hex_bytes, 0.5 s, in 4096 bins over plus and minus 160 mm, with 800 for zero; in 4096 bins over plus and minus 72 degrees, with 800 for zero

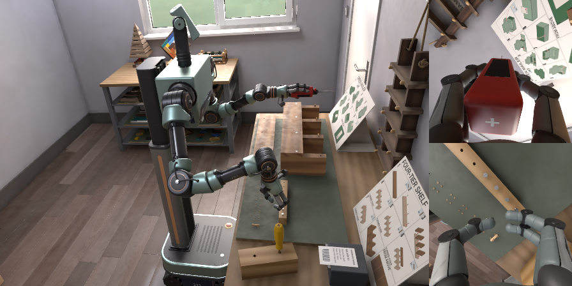R 149 891 1006, 15 98 13, 61 2 -79, 15, tips 0 -17 130, 12 16 131, -12 16 131. L 403 697 1622, 98 -1 -22, 15 76 64, 35, tips 0 25 144, 12 -28 147, -12 -27 147. Base. Camera 1784, -5 51 86, 100 10 0

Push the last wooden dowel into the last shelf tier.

44574E9497C56F2929E178008008008008008008008008008037FC800800800800D73800800800800800800800800800800800800
